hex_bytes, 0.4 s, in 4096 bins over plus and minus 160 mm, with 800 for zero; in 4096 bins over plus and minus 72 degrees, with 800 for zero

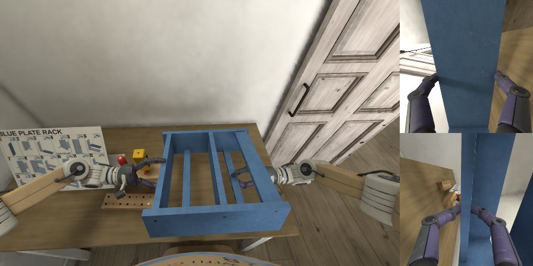R 128 551 269, -100 0 -4, -1 -97 25, 11, tips 0 -15 145, 0 12 145. L -124 513 266, 100 0 5, 1 97 -25, 103, tips 0 60 146, 0 -59 147. Base. Camera 743, 0 75 66, 100 0 0

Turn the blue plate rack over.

9E77CC7F68047F7B45FFA8008008008008008008D38778087FD80C4B44E6800800800800800800800800800
